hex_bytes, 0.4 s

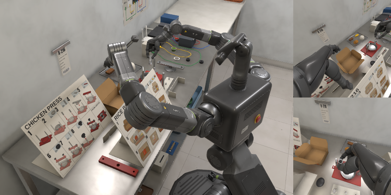R 21 799 1332, -25 84 -48, -88 2 48, 7, tips 15 30 124, 16 59 126, 7 45 63, -10 42 56, -22 42 51. L -116 686 1022, 28 93 24, 65 0 -76, 96, tips 15 24 117, 21 -117 117, 4 -118 118, -12 -118 115, -28 -115 95. Base. Camera 1031, 0 64 77, 100 0 0

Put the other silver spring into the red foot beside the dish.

8EC9338CD8377E37C2FFF8008008008008008008008008008008008008008008007F58017FE800800800000800800800800800800800800800800800800800800800800800800
